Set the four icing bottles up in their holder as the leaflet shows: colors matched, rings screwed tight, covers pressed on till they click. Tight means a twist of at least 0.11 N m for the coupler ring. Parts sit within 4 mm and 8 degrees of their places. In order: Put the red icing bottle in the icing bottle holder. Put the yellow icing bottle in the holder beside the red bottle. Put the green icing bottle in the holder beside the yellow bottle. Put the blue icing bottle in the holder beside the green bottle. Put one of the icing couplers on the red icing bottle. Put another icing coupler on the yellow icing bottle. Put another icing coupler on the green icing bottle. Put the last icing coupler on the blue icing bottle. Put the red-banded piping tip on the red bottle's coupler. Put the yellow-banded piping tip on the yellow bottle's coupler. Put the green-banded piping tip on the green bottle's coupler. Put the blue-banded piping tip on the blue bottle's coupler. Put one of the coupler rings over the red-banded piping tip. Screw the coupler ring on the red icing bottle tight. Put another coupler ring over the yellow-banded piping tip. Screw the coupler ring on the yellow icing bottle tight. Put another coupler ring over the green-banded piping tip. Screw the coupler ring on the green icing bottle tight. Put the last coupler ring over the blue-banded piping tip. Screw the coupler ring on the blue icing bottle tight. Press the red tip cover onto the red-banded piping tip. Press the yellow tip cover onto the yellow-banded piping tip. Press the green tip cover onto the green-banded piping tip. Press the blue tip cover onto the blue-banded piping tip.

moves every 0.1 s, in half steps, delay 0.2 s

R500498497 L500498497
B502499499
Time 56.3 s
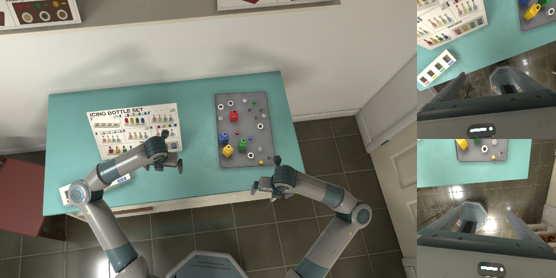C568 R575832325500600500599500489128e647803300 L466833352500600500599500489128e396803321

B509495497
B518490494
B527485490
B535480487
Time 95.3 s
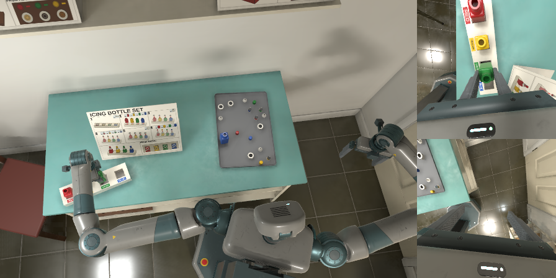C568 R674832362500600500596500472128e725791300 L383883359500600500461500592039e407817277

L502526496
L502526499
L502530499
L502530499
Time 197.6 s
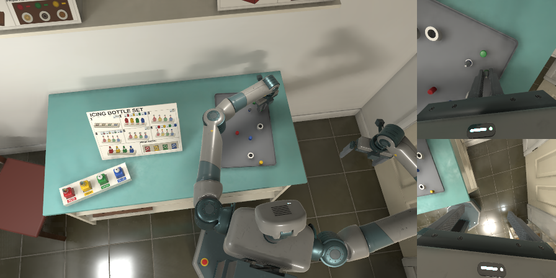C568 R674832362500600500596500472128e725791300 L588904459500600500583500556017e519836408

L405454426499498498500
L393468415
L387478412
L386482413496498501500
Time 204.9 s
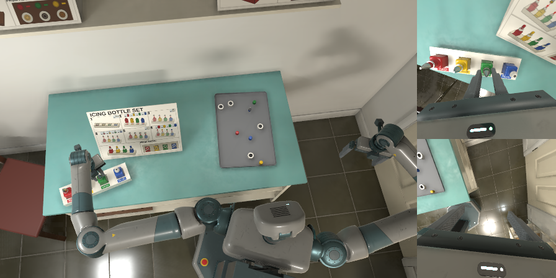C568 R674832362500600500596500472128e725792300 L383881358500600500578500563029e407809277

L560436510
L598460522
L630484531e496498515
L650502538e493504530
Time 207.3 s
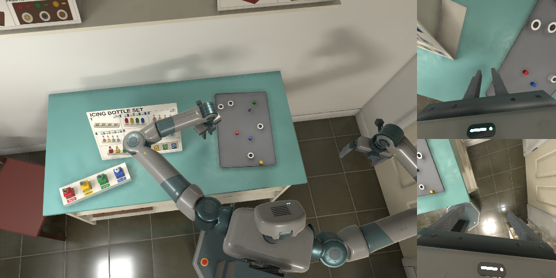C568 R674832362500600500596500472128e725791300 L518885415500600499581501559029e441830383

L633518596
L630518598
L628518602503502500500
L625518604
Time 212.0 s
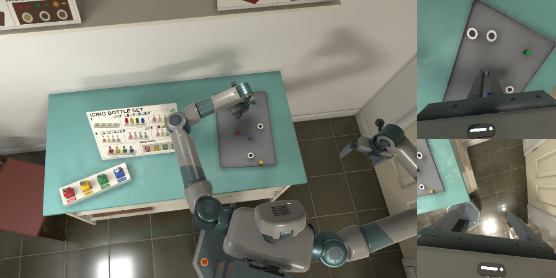C568 R674832362500600500596500472128e725791300 L552892441501600501582499557017e479835403

L385482411
L384482414
L384480417
L382482418
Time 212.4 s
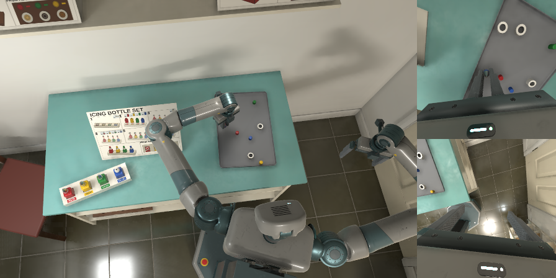C568 R674832362500600500596500472128e725791300 L531889424501600501582499557017e453834391

L379480420
L378480423
L378480426
L376482427
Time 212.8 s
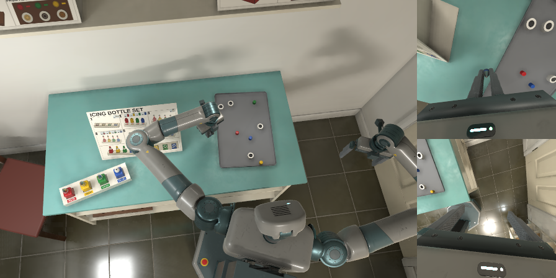C568 R674832362500600500596500472128e725791300 L514886413501600501582499557017e438831380

L376480430
L376480433
L375480436
L372480438
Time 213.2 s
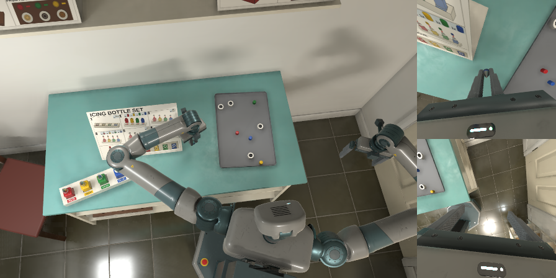C568 R674832362500600500596500472128e725791300 L493883401501600500582499557017e421825360

L372480441
L370480442e457456358
L370480445
L370480449
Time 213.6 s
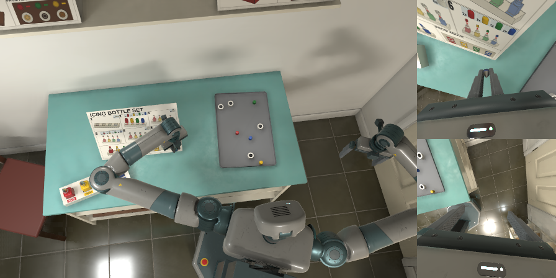C568 R674832362500600500596500472128e725791300 L471880391501600500582499557017e409817336

L369480450
L368480453e493470383
L367480454e499478394
L366480457e503484406
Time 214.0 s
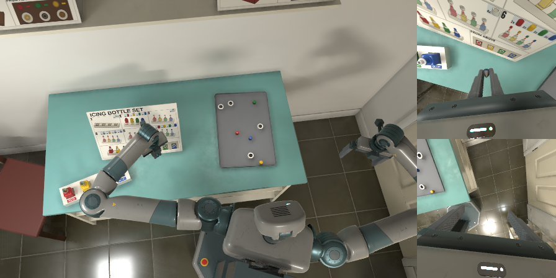C568 R674832362500600500596500472128e725792300 L449877382501600500582499557017e405810312

L366482460e505486419
L365482463e507488435
L367482464e507490445
L375486468e506492458
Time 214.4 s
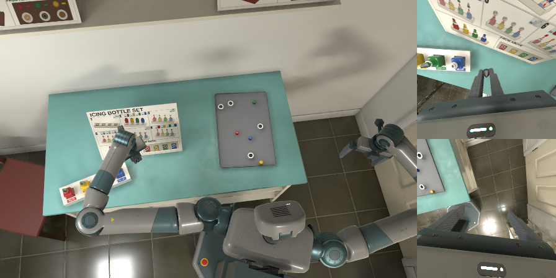C568 R674832362500600500596500472128e725792300 L426874376501600500582499557017e405806295

L388492473e504498472
L417504482e502500486
L446512488
L472512493
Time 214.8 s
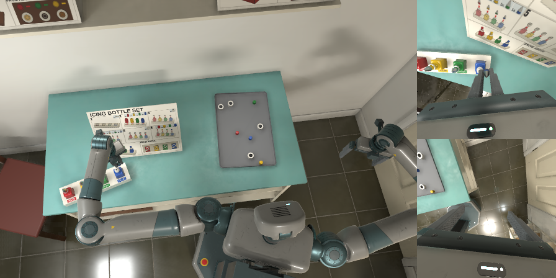C568 R674832362500600500596500472128e725792300 L405873371501600500582499557017e406805286

hold
hold
hold
hold
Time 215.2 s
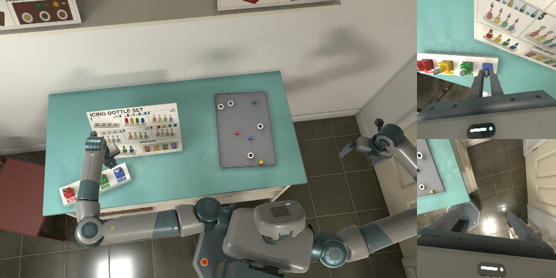C568 R674832362500600500596500472128e725791300 L400875370500600500582500557017e406805285

hold
hold
L506498498
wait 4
L509506488
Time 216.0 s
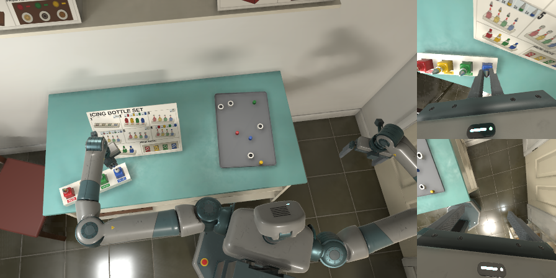C568 R674832362500600500596500472128e725791300 L400875370500600500582500557017e406805285

L513516480
L515524476
L513524480
L508522487
L504520495
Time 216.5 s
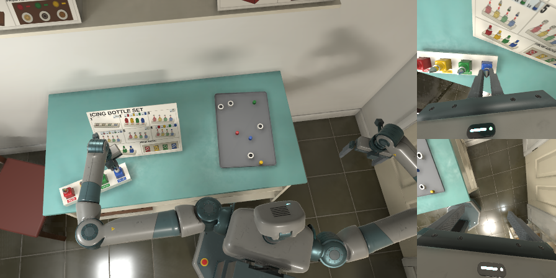C568 R674832362500600500596500472128e725791300 L402877368500600500582500557017e406805283

L502520499
L502518499
L500512497
hold
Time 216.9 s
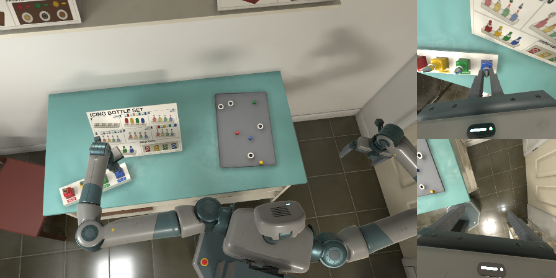C568 R674832362500600500596500472128e725791300 L403881367500600500582500557017e406805282

hold
hold
hold
L502498499500500500512
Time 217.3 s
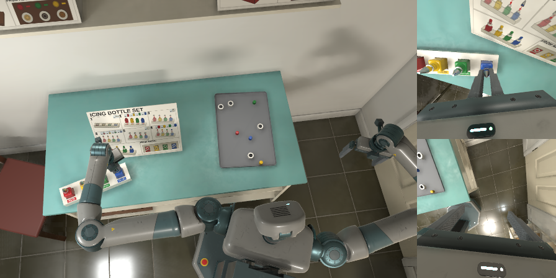C568 R674832362500600500596500472128e725791300 L402883366500600500582500557017e406805282

hold
hold
hold
L500488497
L500472497
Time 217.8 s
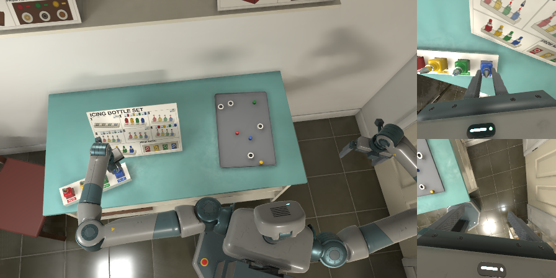C568 R674832362500600500596500472128e725791300 L403883367500600500582500557029e406805282

L503448498e501498494
L509428498500498500500
L533426498500488500500
L570440500500472500500
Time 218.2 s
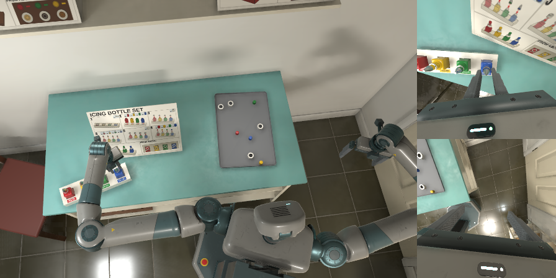C568 R674832362500600500596500472128e725791300 L403878367500600500582500558029e407805282

L606464501500450500515e504466512
L626486506500430500500e503462520
L634502510500416500500e500466537
L635512514502408499500
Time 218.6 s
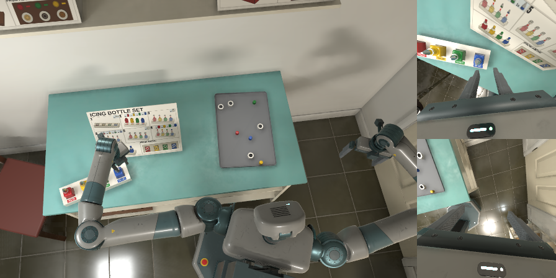C568 R674832362500600500596500472128e725791300 L414869367500600500570500572044e407802282

L630516518502406499500
L628518522500408497500
L627518528500408497500
L628520535500408497500e490532612
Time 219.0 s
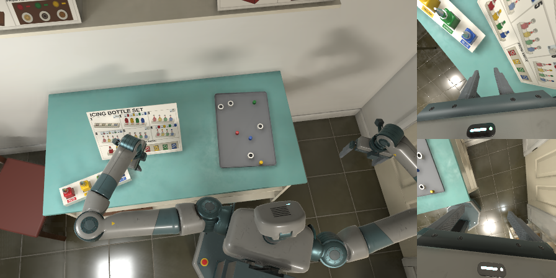C568 R674832362500600500596500472128e725791300 L437871370499600500524500597044e407797289

L626520539500408497500e496544625
L622520544502408499500e500556634
L620520548502408499500e511566646
L618520555502406499500e523580655
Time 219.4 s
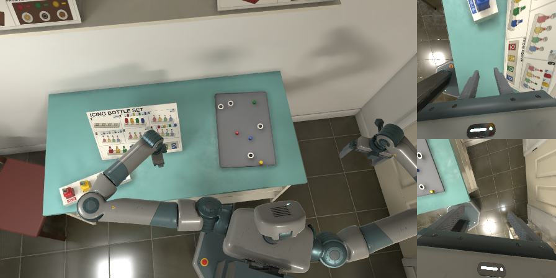C568 R674832362500600500596500472128e725791300 L461875377499600500464500593044e405804313

L618520562500404497500e537592664
L618522569500400500500e552596668
L617522578500398500500e568592666
L616522586500396500500e582582658
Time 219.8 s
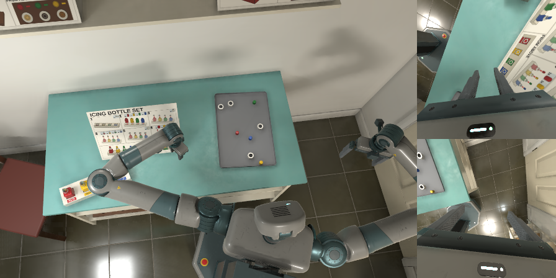C568 R674832362500600500596500472128e725792300 L478878386500600500425500566044e408814333

L612522594503394500500
L607520600503394500500
L601520607503394500500
L595522611500394500500
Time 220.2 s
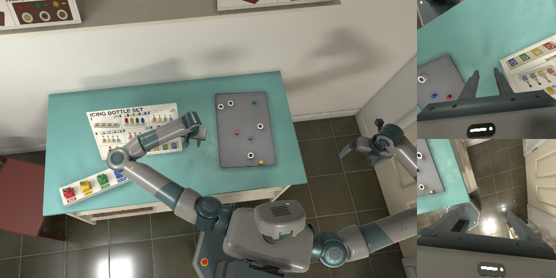C568 R674832362500600500596500472128e725791300 L497882401500600499401500510044e421828360

L588522616500394500500e604534597
L582522621503394500500e601520587
L574520627504394502500e597506577
L568520629504394502500e599496573
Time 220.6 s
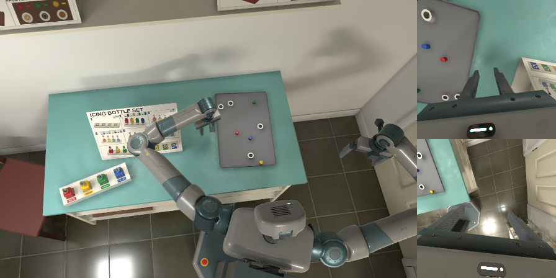C568 R674832362500600500596500472128e725791300 L515886423500600498417499444044e443838383

L563520635503396500500e603494568
L558520636503402500500
L548524626503424500500
L539526610503448500500
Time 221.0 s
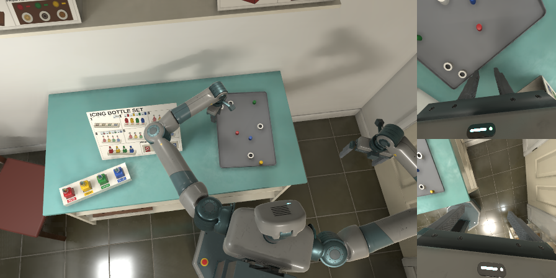C568 R674832362500600500596500472128e725791300 L526890443500600499458499409044e456838392

L524528579504472499500
L512526550
L502518526
L498508511503498500500
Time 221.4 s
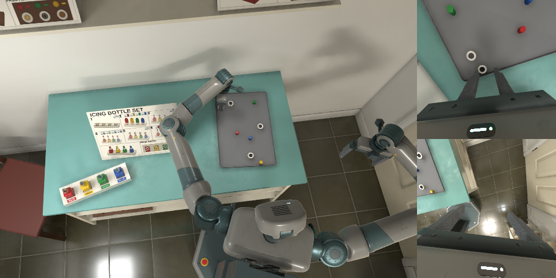C568 R674832362500600500596500472128e725791300 L533895461500600499487499401044e474839401

L497502502
hold
hold
hold
hold
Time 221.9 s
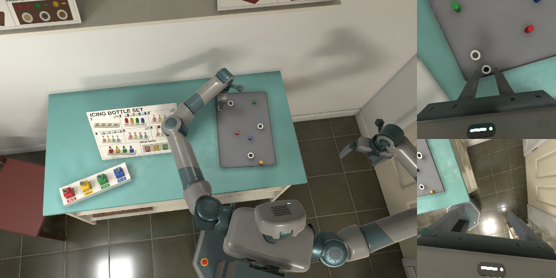C568 R674832362500600500596500472128e725791300 L533896462500600500488500401044e475839401

L496498498
hold
hold
hold
L500514497
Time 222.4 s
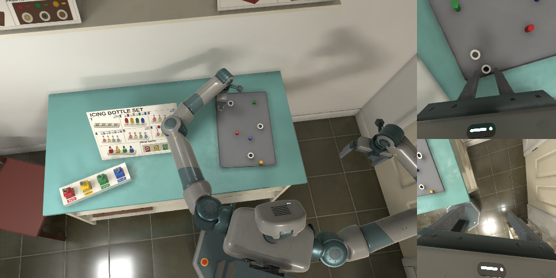C568 R674832362500600500596500472128e725791300 L533896462500600500488500401044e474839401

L502530499
L502546499
L500550500
L499542498
L499532498
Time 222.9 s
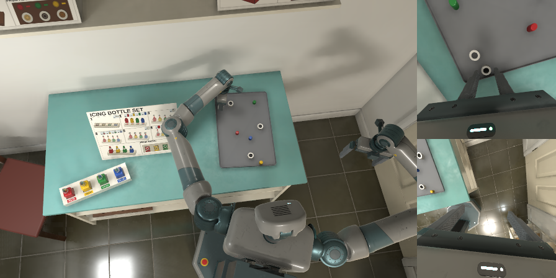C568 R674832362500600500596500472128e725791300 L533900462500600500488500401044e475841401

hold
hold
hold
L499498498500502500482
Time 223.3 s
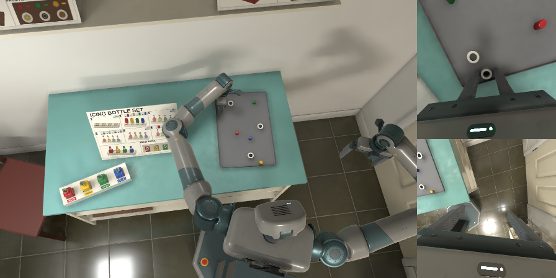C568 R674832362500600500596500472128e725791300 L533907463500600500488500401044e475844400

hold
hold
hold
L500496497
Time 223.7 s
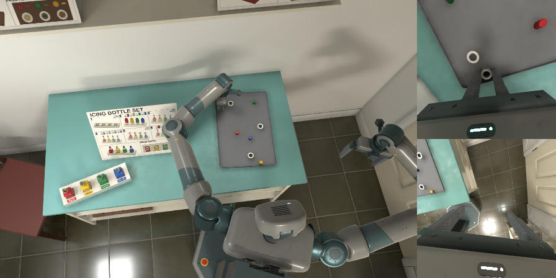C568 R674832362500600500596500472128e725791300 L533907463500600499487500401031e475844400

L499480496502498499493
L497462492
L486444471500498500504
L476438443500498500500
L457444412500494500500
L446456390498490501500
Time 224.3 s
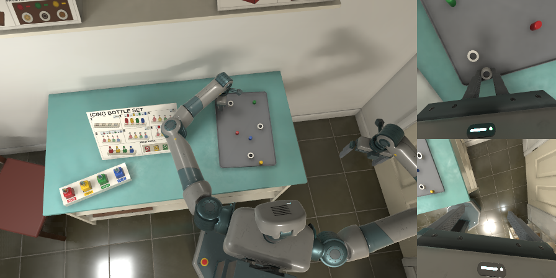C568 R674832362500600500596500472128e725791300 L532901460500600500488500401031e470841399

L436468376497488500500
L432476374497486500500
L429480374497484500500
L424484374496484501500
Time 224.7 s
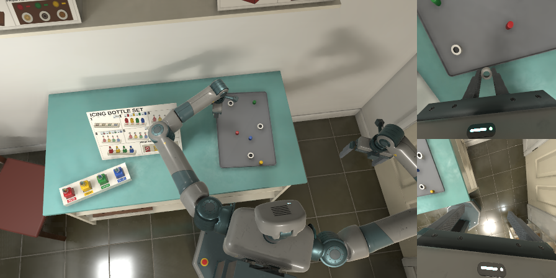C568 R674832362500600500596500472128e725791300 L523893443500600502494502400031e453840390

L423482376496484501500
L418482379497484500500
L415482381497484500500
L412482384497482500500
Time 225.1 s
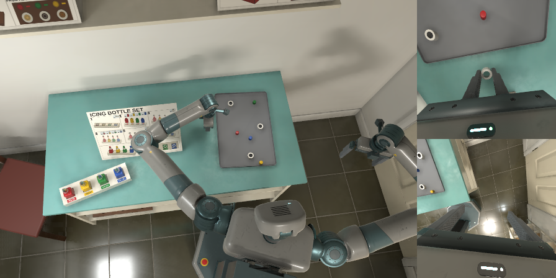C568 R674832362500600500596500472128e725791300 L510891422500600501503501400031e436837377

L408482386497482500500
L405482389497484500500
L400482392497484500500
L398480396497484500500
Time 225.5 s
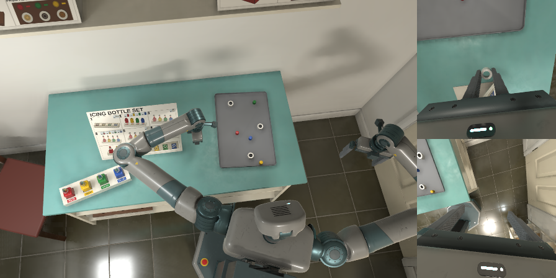C568 R674832362500600500596500472128e725791300 L497888405500600501512501401031e424832363

L396480400497484500500
L394480404500484500500e447414338
L391480409500484500500e462410331
L386480413500484500500e478414329
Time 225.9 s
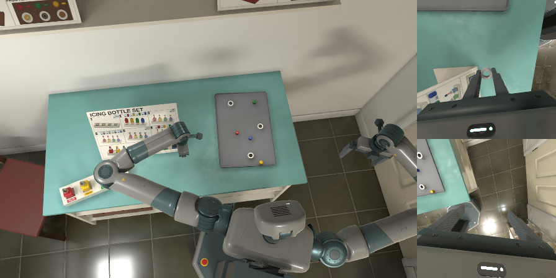C568 R674832362500600500596500472128e725791300 L480885388500600500521500402031e410818339

L383480415498484501500e491420333
L380478422498484501500
L379478428500484500500
L374480431500484500500
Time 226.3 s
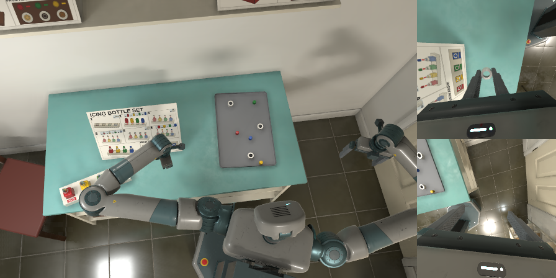C568 R674832362500600500596500472128e725792300 L461882373500600500530500405031e405803310

L372480435500484500500e526462371
L370480439498484501500e526476391
L370482445500484503500
L368482449500484503500
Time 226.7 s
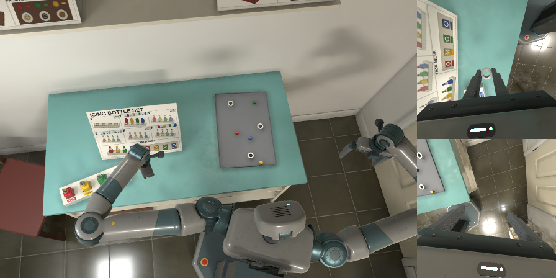C568 R674832362500600500596500472128e725791300 L440879361501600500539500408031e408793284

L365482453500484503500
L363480457501484502500e517496455
L363480462501484502500e510502470
L361480466500484503500e504508485
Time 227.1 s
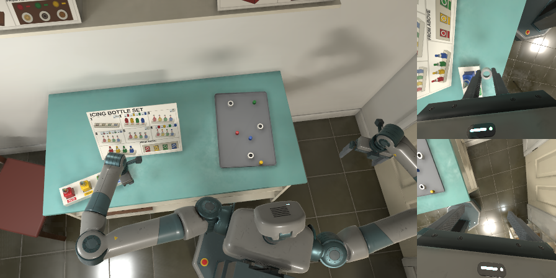C568 R674832362500600500596500472128e725792300 L418876353501600500547500412031e413791270

L359482470500484503500
L359482475498484501500
L360482479498484501500e487510527
L359482485500484503500e483514537
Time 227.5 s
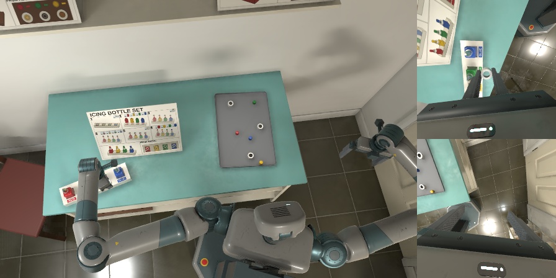C568 R674832362500600500596500472128e725792300 L394873347501600500555500417031e414791266

L359484488500484503500e482516546
L360484492500486503500e478518561
L369488495
L384496498500494503500
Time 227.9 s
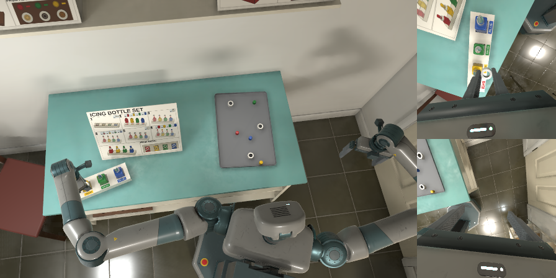C568 R674832362500600500596500472128e725792300 L370871344502600500563499422031e411794271

L413506500
L443512500
L473510500
L490506500
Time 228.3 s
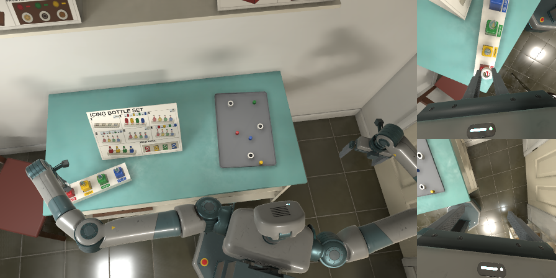C568 R673832362500600500596500472128e725791300 L349870343502600500567499425031e408797283

L499500498500500503500
L502498499
hold
hold
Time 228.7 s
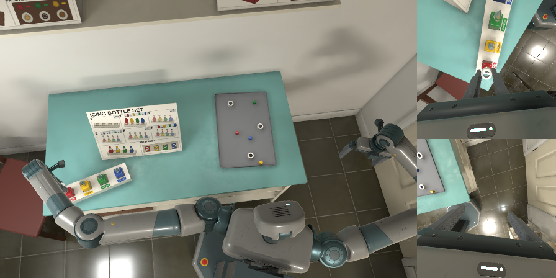C568 R674832362500600500596500472128e725792300 L345872344501600500567500426031e407798285

L495508494
L492518489
L490530487
L493538490
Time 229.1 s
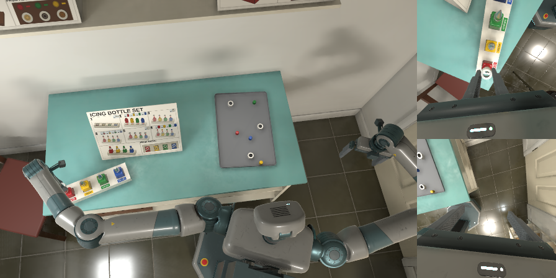C568 R674832362500600500596500472128e725791300 L345872344500600500567500426031e407798285

L498540494e498524497
L499538496
L500532497
L500526497
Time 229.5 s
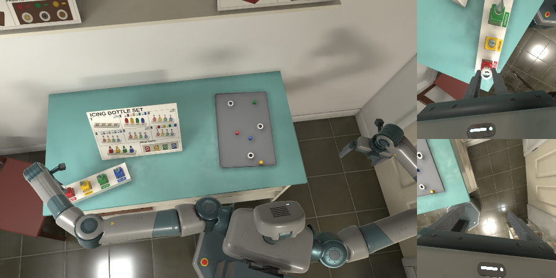C568 R674832362500600500596500472128e725792300 L344879342500600500567500426031e406802285

L502522499
L502518499
L502516499
hold
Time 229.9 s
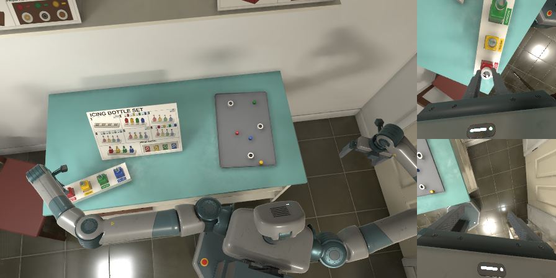C568 R674832362500600500596500472128e725792300 L344883342500600500567500426031e406804286

hold
L500500497
L502482499
L503454500
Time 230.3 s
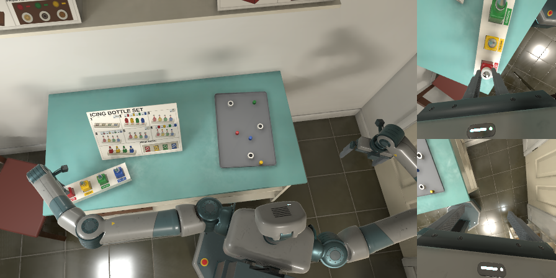C568 R674832362500600500596500472128e725792300 L344883342500600500567500426031e406804286

L508428504
L513430508
L517448510
L510472507
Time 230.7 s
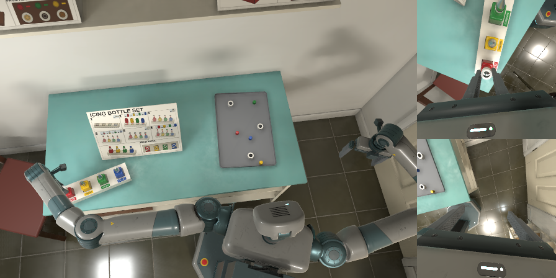C568 R673832362500600500596500472128e725792300 L344878343500600500567500426031e407801285

hold
L502496499
hold
hold
